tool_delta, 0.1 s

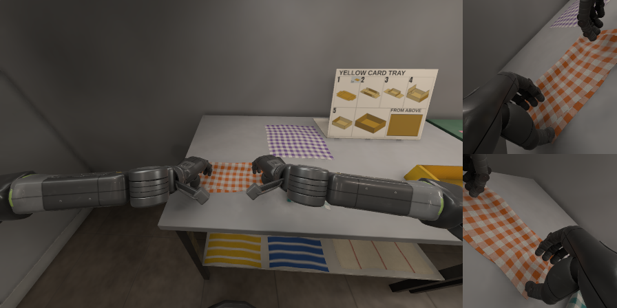R 92 406 334, -8 96 27, -26 -28 93, 44, tips 15 17 124, 21 76 125, 4 76 126, -12 77 121, -28 78 109. L -96 407 328, 10 96 26, -34 28 -90, 44, tips 15 -17 125, 21 -77 125, 4 -76 125, -13 -77 121, -28 -79 109. Base. Head 3 32. Camera 1274, -1 66 75, 100 1 0

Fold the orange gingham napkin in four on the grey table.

R500499502t500500500i500500500m501501499r500500500 L500501502500500500501t500500500m500500500r500500500l500501500 B500500500
